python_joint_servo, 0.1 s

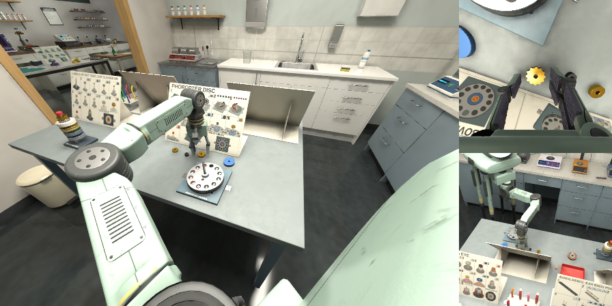R joints -14 102 88 76 79 94 148, 771 -255 34, 1 0 -100, 52 85 0, 54. Torso joints 613. Base. Head -34 40. Camera 226 -48 492, 63 -43 -64, -56 -83 0
arm.servo_j([-0.240, 1.774, 1.540, 1.332, 1.384, 1.644, 2.588])
arm.gripper.move(0.054)
torso.move(0.613)
base.move(0.000, 0.000, 0.000)
head.move(-0.600, 0.700)

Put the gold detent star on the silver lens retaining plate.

arm.servo_j([-0.243, 1.759, 1.548, 1.342, 1.397, 1.631, 2.629])
